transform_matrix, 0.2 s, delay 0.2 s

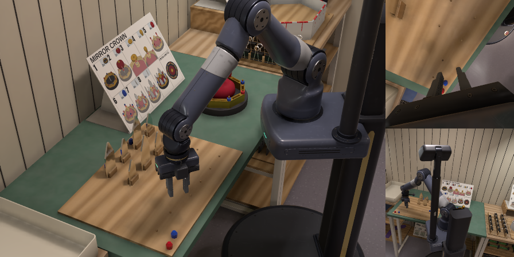R 458 335 105, -1 -1 -100, -95 -31 1, 34. Base. Camera 455 1448 1119, -3 -81 -59, -100 4 -1
matrix: 0.313 -0.950 -0.008 0.458 -0.950 -0.313 -0.013 0.335 0.010 0.011 -1.000 0.105; gripper: 0.034
base: 0.000 0.000 0.000

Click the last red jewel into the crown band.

matrix: 0.367 -0.930 -0.002 0.480 -0.930 -0.367 -0.011 0.429 0.009 0.006 -1.000 0.095
